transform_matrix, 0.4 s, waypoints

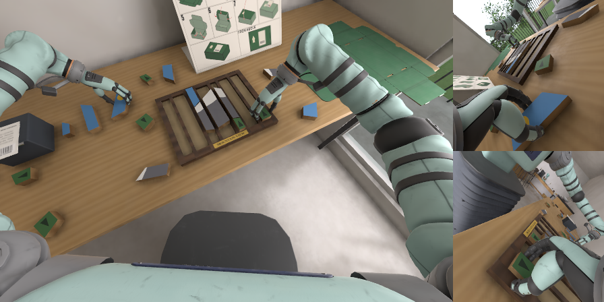R 520 -100 830, -1 0 -100, -48 88 1, 45, tips 13 10 104, 20 67 106, 5 69 105. L 556 408 821, 0 0 -100, -18 98 0, 37, tips 13 -15 104, 20 -65 105, 6 -65 105. Base. Camera 192 5 1240, 41 3 -91, 5 -100 -1
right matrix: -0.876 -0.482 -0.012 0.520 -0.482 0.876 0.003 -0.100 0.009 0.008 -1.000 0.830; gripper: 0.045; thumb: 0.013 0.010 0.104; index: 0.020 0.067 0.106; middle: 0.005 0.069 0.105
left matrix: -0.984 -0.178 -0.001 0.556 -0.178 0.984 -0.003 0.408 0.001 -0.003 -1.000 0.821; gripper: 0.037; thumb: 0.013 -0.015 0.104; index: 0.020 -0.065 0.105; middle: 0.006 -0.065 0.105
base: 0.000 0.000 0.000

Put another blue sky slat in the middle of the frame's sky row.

right matrix: -0.911 -0.412 -0.012 0.522 -0.412 0.911 0.002 -0.116 0.010 0.007 -1.000 0.874; gripper: 0.058; thumb: 0.013 0.004 0.104; index: 0.020 0.074 0.106; middle: 0.005 0.075 0.105
left matrix: -0.977 -0.213 0.008 0.555 -0.213 0.977 -0.003 0.390 -0.008 -0.005 -1.000 0.875; gripper: 0.022; thumb: 0.014 -0.031 0.101; index: 0.019 -0.056 0.104; middle: 0.005 -0.056 0.103
